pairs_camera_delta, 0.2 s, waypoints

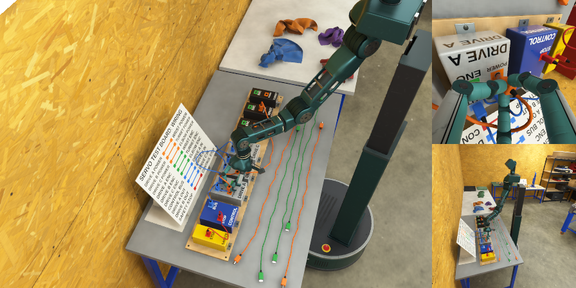R 65 180 1708, -34 88 34, -67 3 -74, 8, tips 0 -4 145, 13 8 151, -15 9 151. Base. Camera 1556, -5 -62 -78

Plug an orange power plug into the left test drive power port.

position x=-8 y=-4 z=+4 grip=+13 thumb thumb_x=+0 thumb_y=+13 thumb_z=-10 index index_x=-34 index_y=-20 index_z=-29 middle middle_x=+35 middle_y=-20 middle_z=-28 | base forward=+0 left=+0 turn_left=+0.0
